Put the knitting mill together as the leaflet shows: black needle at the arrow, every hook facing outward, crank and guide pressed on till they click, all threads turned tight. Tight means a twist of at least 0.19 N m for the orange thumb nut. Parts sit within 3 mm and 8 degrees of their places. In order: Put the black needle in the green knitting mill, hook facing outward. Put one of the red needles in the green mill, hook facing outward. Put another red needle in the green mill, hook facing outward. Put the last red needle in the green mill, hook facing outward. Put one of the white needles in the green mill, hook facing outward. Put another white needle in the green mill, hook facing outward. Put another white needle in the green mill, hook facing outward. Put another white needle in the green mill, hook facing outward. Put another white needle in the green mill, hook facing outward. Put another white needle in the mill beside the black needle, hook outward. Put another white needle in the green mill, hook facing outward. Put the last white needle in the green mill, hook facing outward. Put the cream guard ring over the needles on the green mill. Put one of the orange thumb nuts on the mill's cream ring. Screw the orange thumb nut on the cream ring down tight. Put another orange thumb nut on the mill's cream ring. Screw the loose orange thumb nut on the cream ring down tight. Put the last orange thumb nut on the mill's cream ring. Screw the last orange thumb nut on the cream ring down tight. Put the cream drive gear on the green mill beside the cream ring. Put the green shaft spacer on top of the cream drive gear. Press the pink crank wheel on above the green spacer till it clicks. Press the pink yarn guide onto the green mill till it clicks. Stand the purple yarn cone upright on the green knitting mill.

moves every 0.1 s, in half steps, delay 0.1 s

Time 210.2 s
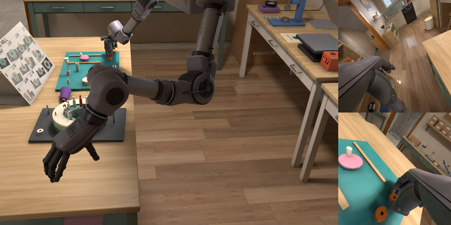C533 R419729755500600500456500590018t515530624i522562625m505563626r489540563l473538557e478627695 L444656427500600500587500549096t515512623i526395624m505394625r484394622l460398603e524633487

Rr500500497l500500498
R500496500t501510498r500500497l500500498
R500478500t501510497r500501497l500500498
R499458496500496500500r500501497l500501498
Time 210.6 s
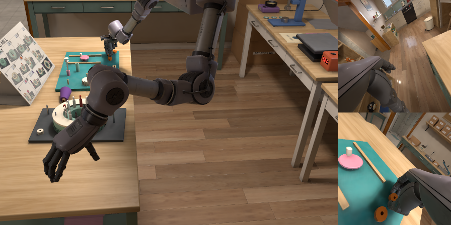C533 R419728755500600500456500590018t515530624i522562625m505563625r489540559l473538555e479626695 L444655426500600500587500549096t515512623i526395624m505394625r484394622l460398603e524633487

R493452463500486500500t501511497i500495499m500494498l500501498
R485460419500472500500t501512497r500501498l500501498
R480474388499462498500i500494498m500493497l500501498
R478482375497456500500r500501499
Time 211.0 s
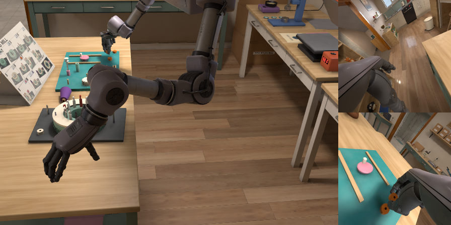C533 R417720744500600501444499583018t515530624i522562625m505563625r488542556l473539552e486615705 L444656427500600500587500549096t515512623i526395624m505394625r484394622l460398603e524633487

R475488372498454501500l500501499
R477490368498454501500
R477490371497454500500
R476488373497454500500
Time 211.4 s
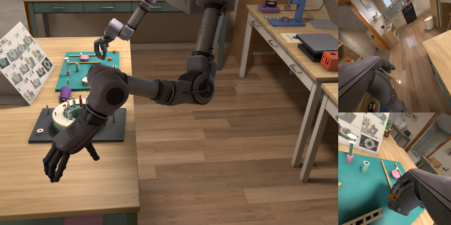C533 R413717717500600501421499561017t515530624i522561625m505563625r488543556l472540551e490612708 L444655426500600500587500549096t515512623i526395624m505394625r484394622l460398603e524633487

R475488375498454501500
R476488373500454500500
R475488372500454500500
R476488373497456500500
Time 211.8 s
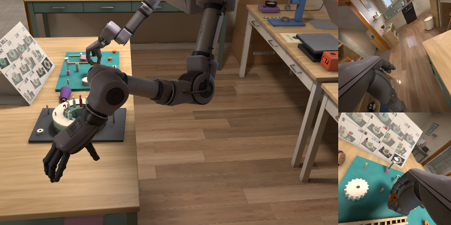C533 R408714691500600501405500532017t515530624i522561625m505563625r488543556l472540551e493616704 L444655426500600500587500549096t515512623i526395624m505394625r484394622l460398603e524633487

R476488369497454500500
R476488373500454500500
R476486376500454500500
R477486378500454500500
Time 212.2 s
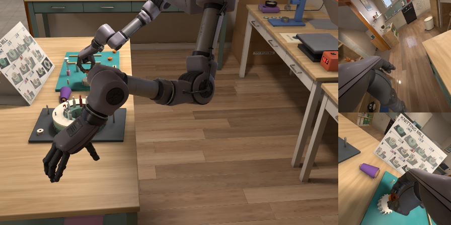C533 R403712664500600501400500500017t515530624i522561625m505563625r488543556l472540551e495627695 L444656427500600500587500549096t515512623i526395624m505394625r484394622l460398603e524633487

R478486382500454500500
R479486384499452498500
R477484385499450498500
R477482385500446500500
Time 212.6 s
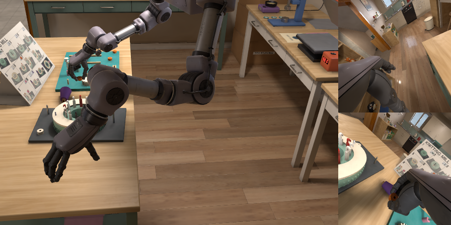C533 R399709640500600500406500467017t515530624i522561625m505563625r488543556l472540551e494638681 L444656427500600500587500549096t515512623i526395624m505394625r484394622l460398603e524633487

R481484393500442500500
R482484401500436500500
R482482409499432498500
R482482409499426498500
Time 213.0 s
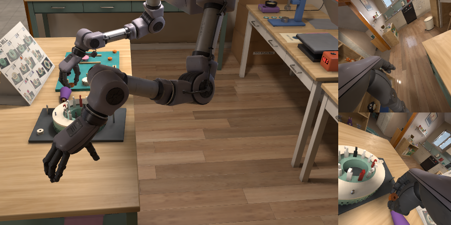C533 R395706618500600501428500431017t515530624i522561625m505563625r488543556l472540551e486645667 L444656427500600500587500549096t515512623i526395624m505394625r484394622l460398603e524633487

R482480411499424498500
R486480416500422500500
R485480422500422500500
R485480426500420497500
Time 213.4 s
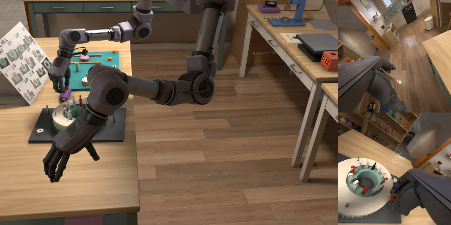C533 R391701599499600500475500403017t515530624i522561625m505563625r488543556l472540551e472648654 L444656427500600500587500549096t515512623i526395624m505394625r484394622l460398603e524633487

R485480429500420497500
R487480428502420499500
R487490435502422499500
R489502444502426499500
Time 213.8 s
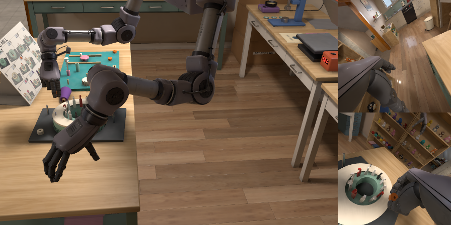C533 R388697584499600500532500405017t515530624i522561625m505563625r488543556l472540551e455645635 L444656427500600500587500549096t515512623i526395624m505394625r484394622l460398603e524633487

R493532460502450499500
R498558474
R500562490500496500500
R498542497
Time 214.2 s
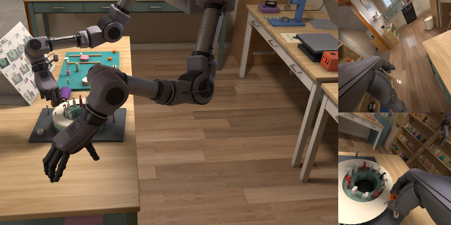C533 R387705576500600500558500418017t515530624i522561625m505563625r488543556l472540551e444638619 L444656427500600500587500549096t515512623i526395624m505394625r484394622l460398603e524633487

R498522501
hold
hold
hold
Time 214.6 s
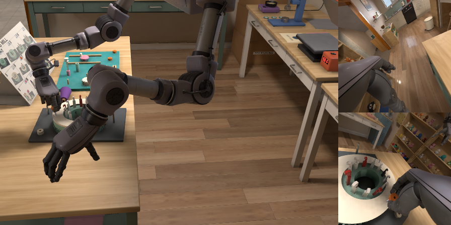C533 R387709576500600500558500419017t515530624i522561625m505563625r488543556l472540551e442637617 L444656427500600500587500549096t515512623i526395624m505394625r484394622l460398603e524633487

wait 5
R500502500
R502506499
R502508499502500499500
R502508499
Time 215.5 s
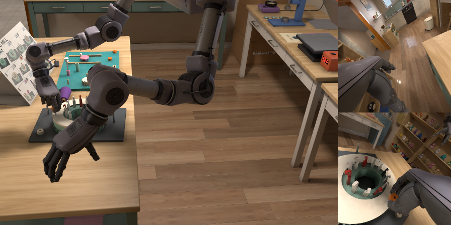C533 R387710576500600500558500418017t515530624i522561625m505563625r488543556l472540551e442637617 L444656427500600500587500549096t515512623i526395624m505394625r484394622l460398603e524633487

R499508498
R500510500
R500510500
R500510500
